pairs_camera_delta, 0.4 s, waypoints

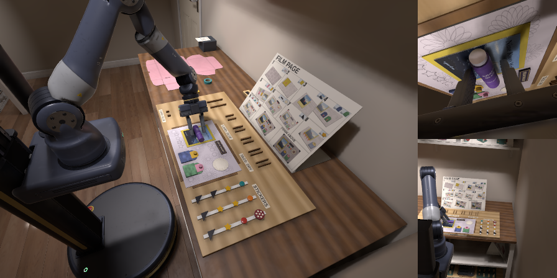R -47 -33 805, 19 96 21, 94 -24 25, 40. Base. Camera 594, 1 -70 -72

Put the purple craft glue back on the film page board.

position x=+0 y=+1 z=+0 rotation rx=+0.4 ry=-0.2 rz=+0.2 grip=-40 | base forward=+0 left=+0 turn_left=+0.0
